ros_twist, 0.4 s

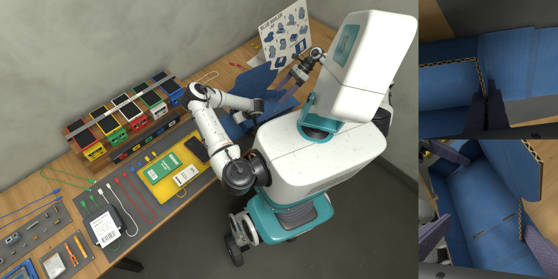R 484 -237 74, -9 66 -75, 83 -37 -42, 127. L 459 13 21, 44 6 -90, -14 99 -1, 2. Base. Camera -178 415 1049, 49 -19 -85, -38 -93 -1

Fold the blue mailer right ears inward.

right_twist: {linear: {x: -0.098, y: -0.023, z: -0.049}, angular: {x: 0.06, y: -0.77, z: 0.89}}
right_gripper: {position: 0.126}
left_twist: {linear: {x: 0.000, y: 0.000, z: 0.000}, angular: {x: 0.00, y: 0.00, z: 0.00}}
left_gripper: {position: 0.000}
cmd_vel: {linear: {x: 0.000, y: 0.000}, angular: {z: 0.000}}
